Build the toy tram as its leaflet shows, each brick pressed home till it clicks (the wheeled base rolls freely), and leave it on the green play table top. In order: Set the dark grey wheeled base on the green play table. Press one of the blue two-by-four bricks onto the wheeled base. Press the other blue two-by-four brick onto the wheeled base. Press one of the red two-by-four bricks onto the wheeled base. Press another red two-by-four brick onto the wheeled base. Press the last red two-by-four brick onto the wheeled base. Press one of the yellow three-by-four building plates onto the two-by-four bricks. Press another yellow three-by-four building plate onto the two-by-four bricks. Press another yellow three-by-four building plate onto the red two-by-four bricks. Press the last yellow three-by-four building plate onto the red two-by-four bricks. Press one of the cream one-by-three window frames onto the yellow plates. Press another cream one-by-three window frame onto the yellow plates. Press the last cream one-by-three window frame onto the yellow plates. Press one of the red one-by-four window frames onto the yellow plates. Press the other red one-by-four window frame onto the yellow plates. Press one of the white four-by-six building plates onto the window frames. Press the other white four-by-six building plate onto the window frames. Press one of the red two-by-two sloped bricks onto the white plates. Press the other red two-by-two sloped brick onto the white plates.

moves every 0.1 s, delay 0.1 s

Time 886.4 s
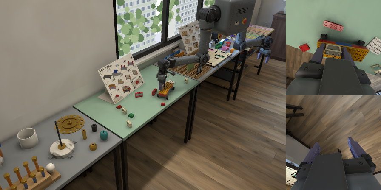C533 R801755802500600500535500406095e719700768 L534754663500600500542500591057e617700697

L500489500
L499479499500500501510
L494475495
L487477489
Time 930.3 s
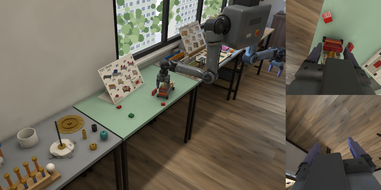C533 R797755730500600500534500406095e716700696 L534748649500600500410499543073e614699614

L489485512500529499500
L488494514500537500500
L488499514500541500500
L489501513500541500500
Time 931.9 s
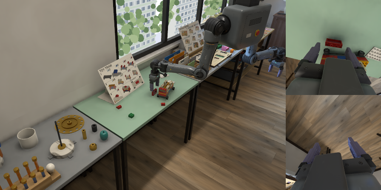C533 R797755730500600500534500406095e716700696 L518757666500600500551500586084e601700631

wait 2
L500508501
L500516501
L500521501
L500522501500500500477
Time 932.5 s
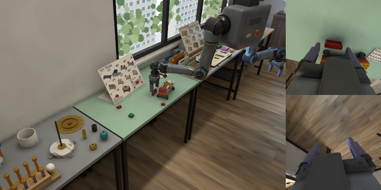C533 R797755730500600500534500406095e716700696 L518761666500600500551500586084e601700631

L500518501
L500511500
L500505500
L500501500
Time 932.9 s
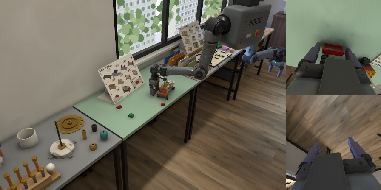C533 R797755730500600500534500406095e716700696 L518768667500600500551500586084e601700632

hold
L500500500500500500460
L500500500500500500490
L500500500500500500490
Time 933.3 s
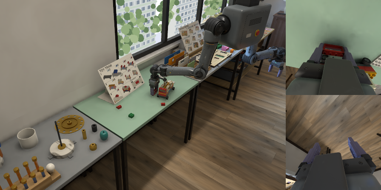C533 R797755730500600500534500406095e716700696 L518769667500600500551500586063e601700632

L500500500500500500490
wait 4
L500490502
L501479506
L504473520
L508472534500501500500
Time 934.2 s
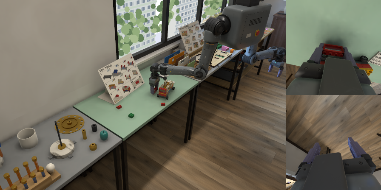C533 R797755730500600500534500406095e716700696 L519764668500600500551500586063e601700632

L515475542500506500500
L521480540500513500500
L524486530500524500500
L525490521501534499500
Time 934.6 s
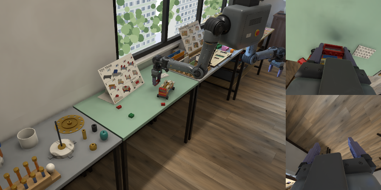C533 R797755730500600500534500406095e716700696 L525753684500600499559501581063e599700633

L525492513501538499500
L524493509500539500500
L525494505500539500500
L525495501500539500500
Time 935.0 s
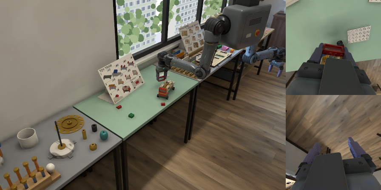C533 R797755730500600500534500406095e716700696 L536749691500600500593500536063e605700633

L527495499500538500500
L527497497500537499500
L525502496500531499500
L520507495500522500500
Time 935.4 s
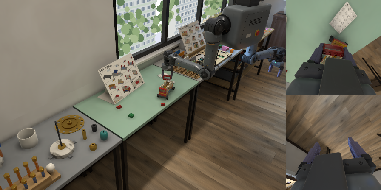C533 R797755730500600500534500406095e716700696 L547747691500600500598500478063e614700631

L512509496500512500500
L503509499
L499507501
L499504500
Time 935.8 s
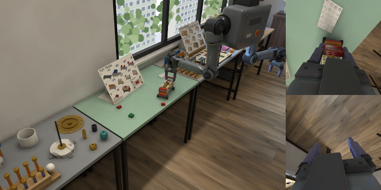C533 R797755730500600500534500406095e716700696 L553751690500600500591500458063e617700628

hold
L500501500
hold
hold
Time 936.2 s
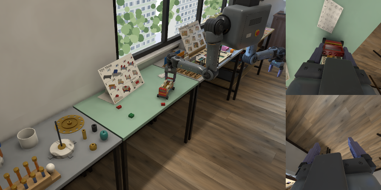C533 R797755730500600500534500406095e716700696 L553752690500600500591500458063e617700628

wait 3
L500501499
hold
L500501499
L500501499
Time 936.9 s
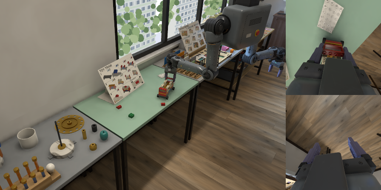C533 R797755730500600500534500406095e716700696 L553752690500600500591500458063e617700628

L500502499
L500503499
L500503500
L500502500
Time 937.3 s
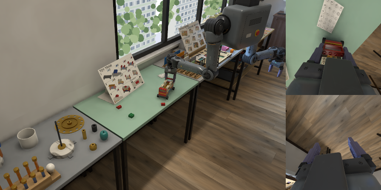C533 R797755730500600500534500406095e716700696 L553753689500600500591500458063e617700627

L500502500
L501503500
L501504499
L501505498
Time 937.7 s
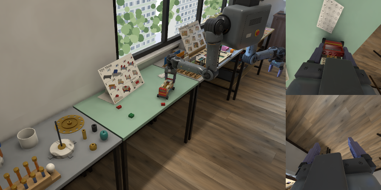C533 R797755730500600500534500406095e716700696 L553754689500600500591500458063e617700627

L502506498
L502507498
L502507498499500499500
L503507498
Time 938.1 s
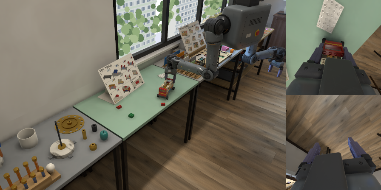C533 R797756730500600500534500406095e716700696 L553754689500600501591501458063e617700626

hold
hold
hold
L502503499
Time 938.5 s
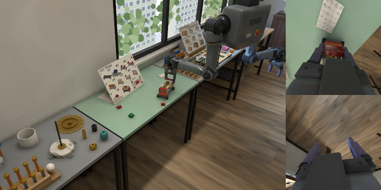C533 R797756730500600500534500406095e716700696 L553754689500600500591500458063e617700627

L501501500500500500510
L500500500
L500500500
hold
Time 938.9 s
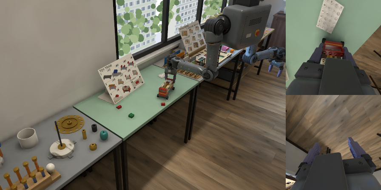C533 R797755730500600500534500406095e716700696 L553754689500600500591500458063e616700627

hold
hold
L500498500
L500490500
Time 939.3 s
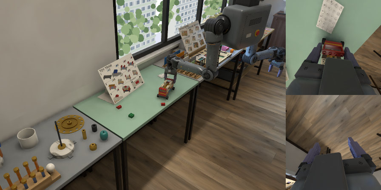C533 R797755730500600500534500406095e716700696 L553754689500600500591500458073e616700627

L500480501500500500504
L500474505500501500500
L501475512500504500500
L502490527500510500500
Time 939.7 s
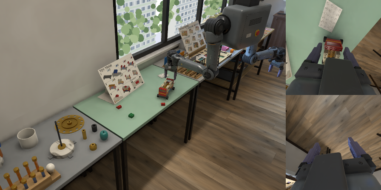C533 R797755730500600500534500406095e716700696 L553745691500600500590500457073e618700630

L503507540500516500500
L503522539500516500500
L502531531500513500500
L502528519500508500500
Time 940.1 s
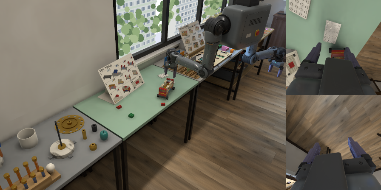C533 R797755730500600500534500406095e716700696 L554750706500600500579500439077e610700636

L501518511500504500500
L501509505
L500504502
hold
